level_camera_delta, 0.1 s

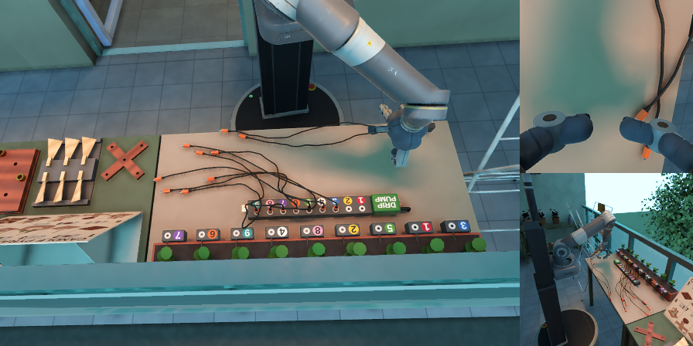R 348 924 501, 6 99 16, 4 -16 99, 24, tips 0 -25 158, 30 125 157, 0 22 160, -30 123 159. Base. Camera 1009, -6 91 41, 100 7 0

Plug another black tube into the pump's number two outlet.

R513499516497517495499t500500499i500500500m500500500r500503497 B500500500
